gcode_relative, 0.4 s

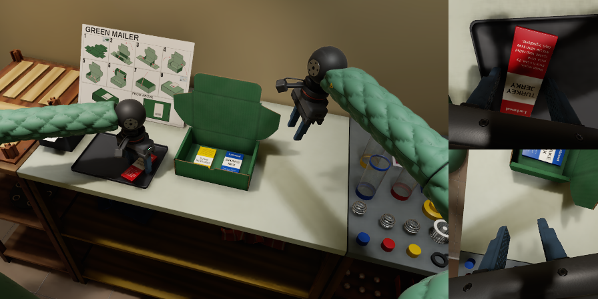R 812 -234 242, -1 18 -98, 87 48 8, 40. L 733 216 20, 0 -1 -100, 24 97 -1, 60. Base. Camera 44 -240 896, 68 18 -71, 29 -96 4

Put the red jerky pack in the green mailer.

T2 G91 G1 X0.0 Y0.6 Z0.1 A0.2 B-0.4 C0.0 S57.0
